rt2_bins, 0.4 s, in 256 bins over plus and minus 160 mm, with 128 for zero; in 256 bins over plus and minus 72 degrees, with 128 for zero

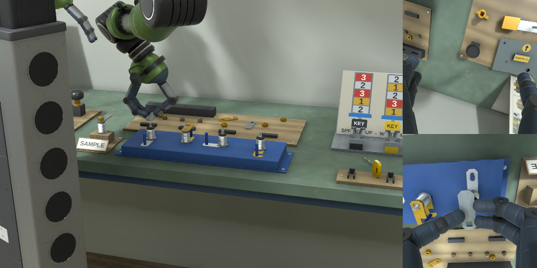R 218 -44 79, 1 0 -100, -44 90 0, 9, tips 0 -14 129, 12 12 130, -12 12 131. L 243 297 216, 8 -12 -99, -57 81 -15, 126, tips 0 75 145, 12 -74 147, -12 -74 147. Base. Camera -737 -1037 552, 70 62 -35, 65 -76 -1

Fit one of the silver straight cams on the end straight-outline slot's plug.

0 125 128 125 128 128 128 255 128 128 128 128 128 128 128 128 128 128 128 128 128 128 128 0 128 128 128 128 128 128 128 128 128 128 128 128
